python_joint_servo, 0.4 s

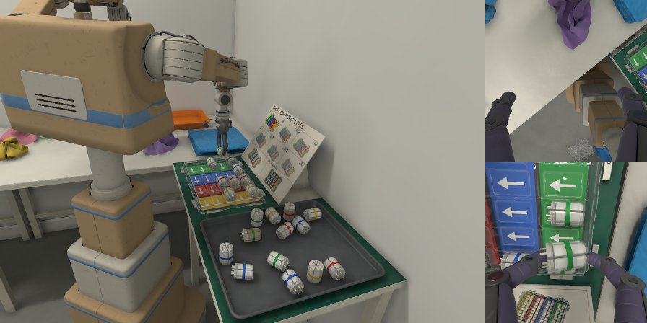R joints 77 11 -100 51 -73 -2 91, 465 -200 84, -1 0 -100, 77 63 -1, 47, tips 0 -32 145, 0 32 146. L joints 125 24 -111 91 -84 31 -117, 413 231 373, 0 0 -100, 0 -100 0, 126, tips 0 75 146, 0 -74 147. Torso joints 610. Base. Camera -631 -662 634, 85 28 -45, 34 -94 5
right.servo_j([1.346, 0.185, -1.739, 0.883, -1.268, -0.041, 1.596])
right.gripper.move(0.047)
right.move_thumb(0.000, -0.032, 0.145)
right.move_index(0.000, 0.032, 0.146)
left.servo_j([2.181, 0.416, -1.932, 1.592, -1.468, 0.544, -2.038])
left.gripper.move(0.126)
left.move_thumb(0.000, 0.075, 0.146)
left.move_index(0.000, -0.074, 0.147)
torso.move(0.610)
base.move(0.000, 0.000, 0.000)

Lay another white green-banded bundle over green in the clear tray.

right.servo_j([1.343, 0.181, -1.741, 0.878, -1.261, -0.047, 1.595])
right.gripper.move(0.033)
right.move_thumb(0.000, -0.022, 0.143)
right.move_index(0.000, 0.017, 0.143)
left.servo_j([2.181, 0.415, -1.932, 1.590, -1.468, 0.544, -2.040])
